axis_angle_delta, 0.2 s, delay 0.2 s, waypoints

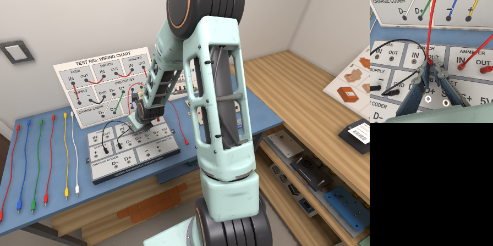R 568 96 64, 56 23 -80, 37 -93 0, 10. Base. Camera -9 103 683, 61 -27 -75, -41 -91 0

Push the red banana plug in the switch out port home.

position: -0.2 0.0 0.1; rotation: -0.25 0.97 -0.01 1.2; gripper: 2.1
base: 0.0 0.1 0.0
